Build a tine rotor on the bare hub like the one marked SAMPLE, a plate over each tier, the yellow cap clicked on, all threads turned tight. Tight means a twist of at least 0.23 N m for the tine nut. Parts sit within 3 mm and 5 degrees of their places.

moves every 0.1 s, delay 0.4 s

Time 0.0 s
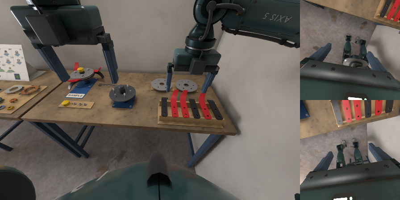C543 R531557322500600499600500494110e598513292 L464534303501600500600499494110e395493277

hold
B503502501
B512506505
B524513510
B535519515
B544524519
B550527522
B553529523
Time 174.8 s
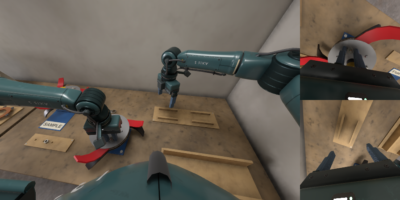C543 R520593349500600500544500410098e580530305 L460605301500600500404500471024e387533292

L500500500500488500500
hold
L500500500500500500500
hold
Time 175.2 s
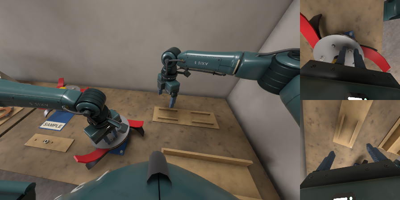C543 R520593349500600500544500410098e580530305 L460605301500600500455500411024e387534292

L500500500500500500486
hold
hold
hold
L500500500500504500500
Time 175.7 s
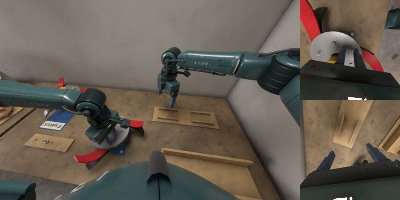C543 R520593349500600500544500410098e580530305 L460605301500600500459500409023e387535292

L500500500500524500493e500495500
L500500500500544500500
L500500501500554500500
L500500501500555500500
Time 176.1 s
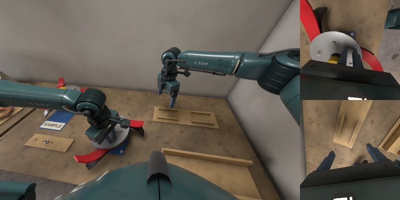C543 R520593349500600500544500410098e580530305 L460605301500600500457500410016e387535292

L500500501500556501500e501496501
L501500501500556501500
L501500501499556501500
L501500501499556500500e502497501
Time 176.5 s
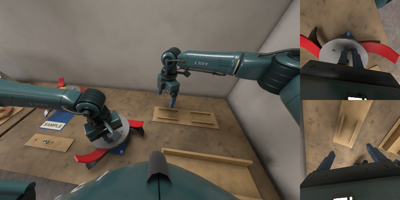C543 R520593349500600500544500410098e580530306 L460605301500600500407500462016e387534292

L502500501500556500500
L502500501500557500500
L502500501499557500500e500497501
L502500501499556500500
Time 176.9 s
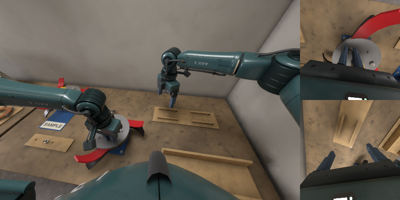C543 R520593349500600500544500410098e580530306 L459605301499600500410500544016e388532292

L503500500499556500500
L503500500499556499500e501497501
L503500500499556499500
L503500500499556499500
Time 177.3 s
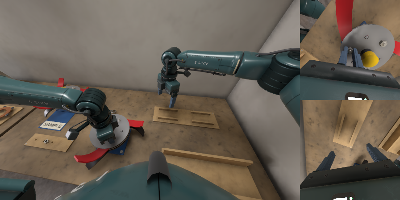C543 R520593349500600500544500410098e580530305 L459605301499600500473500596016e388531292

L503500499499557500500e501497501
L502500499499556500500
L502500499498556500500
L502500499498556500500e502496501
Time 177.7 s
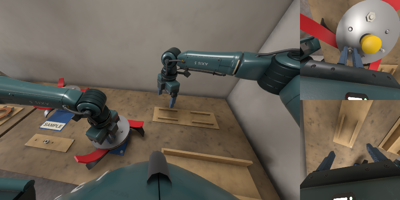C543 R520594349500600500544500410098e580530305 L459606301499600501554500584016e388531292

L502500498499556501500
L501500498499554501500
L501500498499546501500
L501500498499535500500
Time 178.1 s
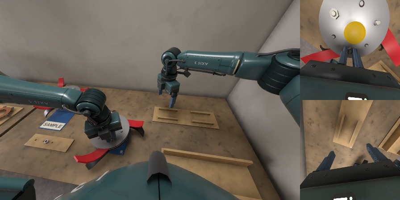C543 R520593349500600500544500410098e580530305 L459605301500600501599500516016e389529292

L500500499499526500500
L500500499499518500500
L500500499500510501500e503496502
hold
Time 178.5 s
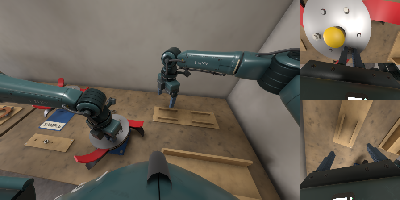C543 R520593349500600500544500410098e580530305 L460605301500600501587501451016e389529292

hold
hold
L500500499500502500510
hold
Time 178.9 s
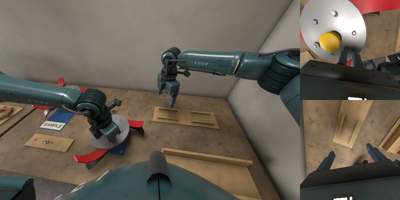C543 R520594349500600500544500410098e580530305 L460605301500600501578501437016e389528293

hold
hold
L500499500
L500494500
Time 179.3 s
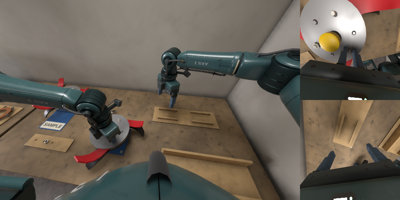C543 R520594349500600500544500410098e580530305 L460605301500600501577501436026e389528293

L499488500500499500500
L494483501500496500500
L485481502500491500500
L470488503500482500500
L457498505500474500500
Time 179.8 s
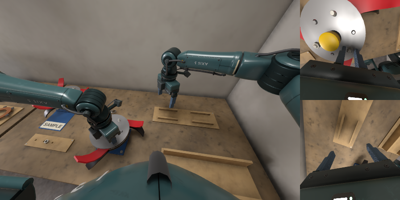C543 R520594349500600500544500410098e580530305 L460604301500600501577501436026e388527292

L447505505500468500500
L440509506500465500500
L439513506500464500500
L438516507500463500500
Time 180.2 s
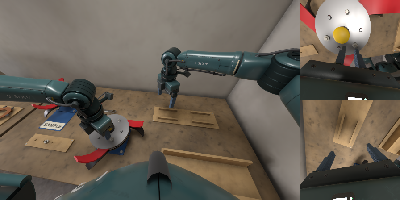C543 R520594349500600500544500410098e580530305 L450598302500600501588501453026e378529279

L438519507500463501500
L438522506500463501500
L440522506500464501500
L439522507501464501500e500509477
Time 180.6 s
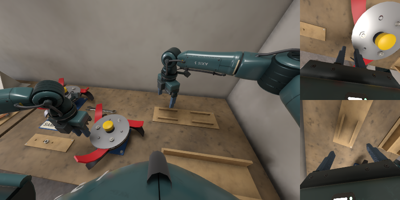C543 R520594349500600500544500410098e580530306 L425602304500600500600500504026e367538255

L439520507501464501500e500508483
L441517506501465500500e500504490
L445513506501467500500e501503496
L450510506500470501500
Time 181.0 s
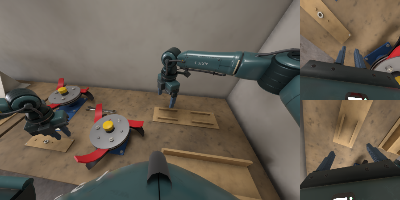C543 R520594349500600500544500410098e580530305 L398611307500600500583500556026e366543241

L465506505500479501500
L479504503500487501500
L491502501501494500500
L497500501
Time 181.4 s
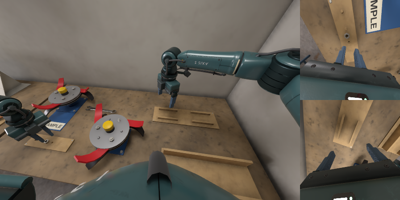C543 R520593349500600500544500410098e580530305 L373618309500600500544500590026e366544238

hold
hold
L506504499
L511508497
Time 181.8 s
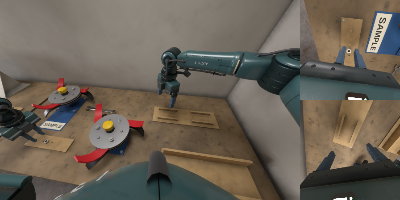C543 R520593349500600500544500410098e580530305 L365620310500600500527500596026e366544239

L513510496
L511510497
L507511498
L503512500
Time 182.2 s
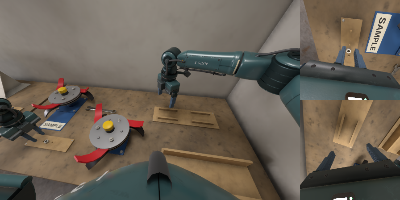C543 R520593349500600500544500410098e580530305 L367621310500600500528500596026e366543239

L501511500
L500507500
hold
L500501500
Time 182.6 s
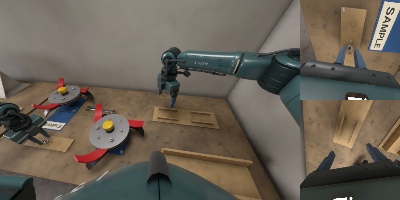C543 R520593349500600500544500410098e580530305 L371626309500600500528500596026e366543240

hold
hold
L500500500500500500484
hold
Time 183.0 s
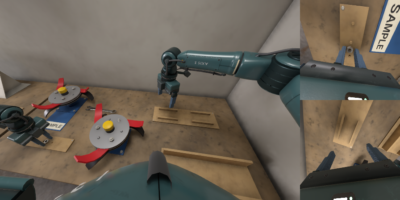C543 R520593349500600500544500410098e580530305 L371628309500600500528500596026e366543241

hold
hold
L500499500
L500497500500500500493
L501493500
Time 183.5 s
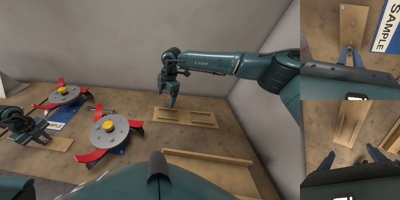C543 R520593349500600500544500410098e580530305 L371628309500600500528500596016e366543241

L505487501500495500500
L513480502500489500500
L527474504500479500500
L540469507500470500500
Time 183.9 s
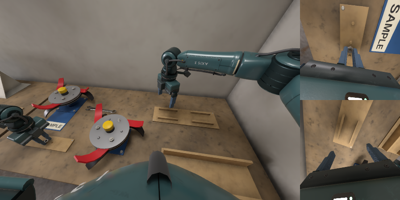C543 R520593349500600500544500410098e580530305 L371627309500600500528500596016e366543240

L549467508500462500500
L554467509500457500500
L556467509500455499500
L556467509500456499500
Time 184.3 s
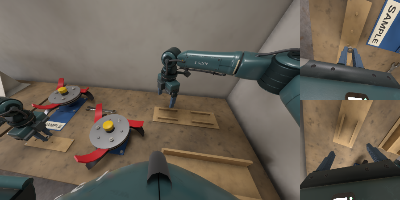C543 R520593349500600500544500410098e580530306 L382616311500600500498500600016e366543240

L556469508501456500500
L557471509501454500500
L556476509500454499500
L556482509500455499500
